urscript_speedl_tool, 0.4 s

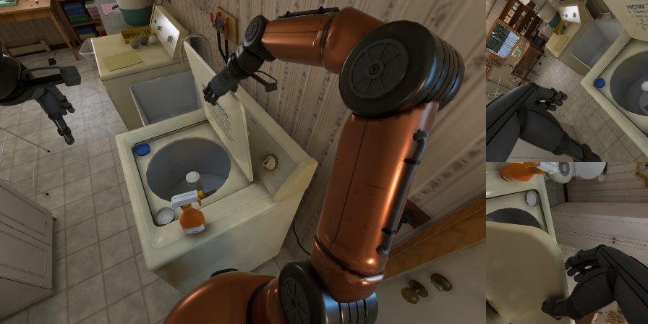R -59 371 551, -10 79 60, -87 22 -44, 49, tips 13 9 104, 18 70 105, 3 70 105, -10 70 102. L -336 272 318, 0 100 0, 48 0 -88, 81, tips 13 10 103, 18 -89 104, 3 -89 105, -11 -90 102. Camera 763, 0 78 63, 100 0 0

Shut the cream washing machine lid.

speedl(in_tool([0.015, 0.230, 0.025, 0.12, 0.02, -0.33]), a=5) # right
rq_move(97) # right
set_thumb([0.000, 0.002, 0.000]) # right
set_index([0.000, 0.000, 0.000]) # right
set_middle([0.000, 0.000, 0.000]) # right
set_ring([0.000, 0.000, 0.000]) # right
speedl(in_tool([0.000, 0.000, 0.000, 0.00, 0.00, 0.00]), a=5) # left
rq_move(0) # left
set_thumb([0.000, 0.000, 0.000]) # left
set_index([0.000, 0.000, 0.000]) # left
set_middle([0.000, 0.000, 0.000]) # left
set_ring([0.000, 0.000, 0.000]) # left
